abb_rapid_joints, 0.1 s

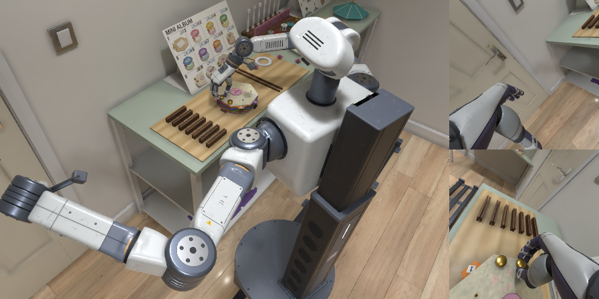R joints 91 33 -97 92 108 -51 -29, 548 -30 68, 0 -1 -100, 16 99 -1, 14, tips 15 31 123, 24 60 125, 6 59 125, -10 40 61, -21 39 55. L joints 85 124 -68 86 114 -78 -36, 228 703 222, 0 0 -100, -100 0 0, 96, tips 15 12 123, 21 -106 124, 4 -106 125, -13 -107 122, -28 -104 102. Torso joints 575. Base. Camera -375 632 925, 56 -41 -72, -58 -81 1
T_ROB_R: MoveAbsJ [91.0,33.3,-96.9,92.0,107.8,-50.6,-29.4], vmax, fine, tool0;
T_ROB_R: g_MoveTo 13.7;
T_ROB_R: Set_thumb [14.8,30.9,123.3];
T_ROB_R: Set_index [23.6,59.9,124.9];
T_ROB_R: Set_middle [5.8,59.3,124.6];
T_ROB_R: Set_ring [-9.5,39.8,60.7];
T_ROB_R: Set_little [-20.6,39.4,55.0];
T_ROB_L: MoveAbsJ [84.9,124.3,-68.1,85.9,113.7,-77.9,-36.4], vmax, fine, tool0;
T_ROB_L: g_MoveTo 96.0;
T_ROB_L: Set_thumb [15.0,12.0,123.1];
T_ROB_L: Set_index [21.1,-105.7,124.2];
T_ROB_L: Set_middle [4.0,-106.2,125.3];
T_ROB_L: Set_ring [-12.6,-106.9,121.5];
T_ROB_L: Set_little [-28.2,-104.4,102.2];
Set_torso [575.5];
Set_base [0.0,0.0,0.0];

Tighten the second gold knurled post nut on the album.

T_ROB_R: MoveAbsJ [98.5,34.6,-106.4,100.8,91.3,-40.5,5.5], vmax, fine, tool0;
T_ROB_R: g_MoveTo 0.0;
T_ROB_R: Set_thumb [16.5,44.0,119.4];
T_ROB_R: Set_index [21.9,51.2,122.0];
T_ROB_R: Set_middle [5.6,51.8,121.1];
T_ROB_R: Set_ring [-9.5,39.8,57.7];
T_ROB_R: Set_little [-20.6,39.4,53.0];
T_ROB_L: MoveAbsJ [84.8,124.2,-67.8,85.8,113.7,-78.1,-36.4], vmax, fine, tool0;
Set_torso [574.4];
Set_base [0.0,-0.1,0.0];
